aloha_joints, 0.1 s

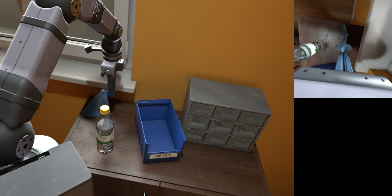R joints 56 40 87 0 53 -101, 333 -399 144, 1 0 -100, 71 -70 1, 2. Torso joints 852. Camera -328 -14 738, 59 -52 -62, -59 -80 10
[0.971, 0.702, 1.515, 0.004, 0.917, -1.764, 0.01, 0.852]

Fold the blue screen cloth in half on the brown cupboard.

[0.977, 0.733, 1.524, 0.004, 0.878, -1.771, 0.00, 0.852]
